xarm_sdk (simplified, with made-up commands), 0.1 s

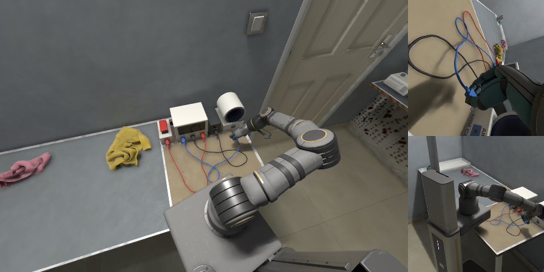R 350 -281 63, 32 -6 -94, 19 98 1, 13, tips 12 24 104, 17 50 105, 4 51 106. Base. Head -30 54. Camera 2 121 777, 51 -29 -81, -50 -86 0
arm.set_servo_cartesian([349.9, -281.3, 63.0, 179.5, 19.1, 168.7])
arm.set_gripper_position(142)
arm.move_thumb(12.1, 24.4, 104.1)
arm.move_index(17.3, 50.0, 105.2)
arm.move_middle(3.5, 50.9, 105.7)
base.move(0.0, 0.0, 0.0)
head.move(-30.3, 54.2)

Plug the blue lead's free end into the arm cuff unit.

arm.set_servo_cartesian([346.7, -303.0, 60.4, 179.9, 19.0, 167.0])
arm.set_gripper_position(0)
arm.move_thumb(13.1, 35.4, 101.1)
arm.move_index(17.0, 42.2, 102.3)
arm.move_middle(3.8, 46.1, 104.0)
head.move(-30.1, 54.2)
